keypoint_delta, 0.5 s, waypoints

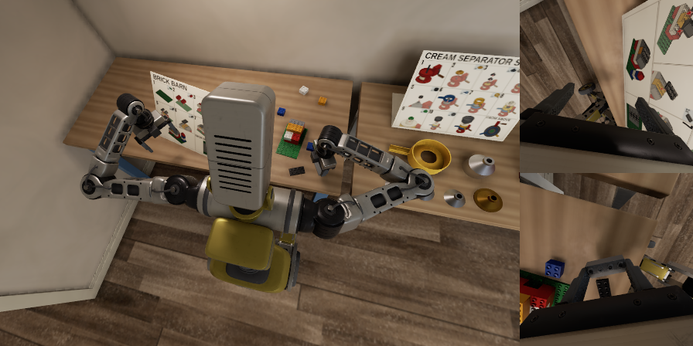R 157 848 385, 0 100 0, 23 -1 -97, 63. L -465 756 485, 0 100 0, 73 0 69, 110. Base. Camera 907, -9 92 39, 100 10 0

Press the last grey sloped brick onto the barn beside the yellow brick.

R447445581467499472529500527 L500500500 B500500500
